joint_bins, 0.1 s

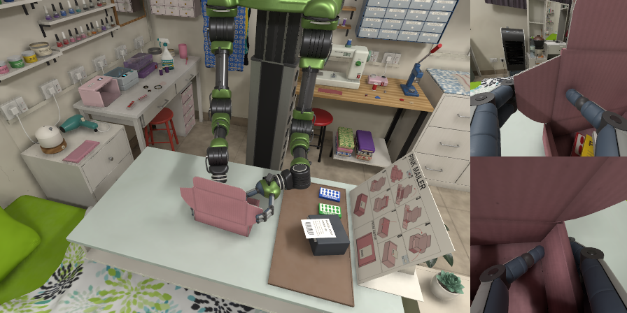R joints -26 30 65 3 -57 91, 740 13 333, 68 -34 -65, -2 -89 45, 3, tips 0 -13 141, 12 9 148, -12 6 145. L joints 14 13 86 77 -67 20, 735 229 446, 97 -17 -18, -18 -98 0, 49, tips 0 33 145, 12 -33 147, -12 -34 147. Torso joints 578. Base. Camera 1283 421 1156, -70 -33 -63, -43 90 2

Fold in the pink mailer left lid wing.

128 128 128 128 128 128 0 128 128 128 128 128 128 128 128 128 118 121 136 113 154 142 100 128 128 128 128 128 128 128 128 128 128 128 128 128
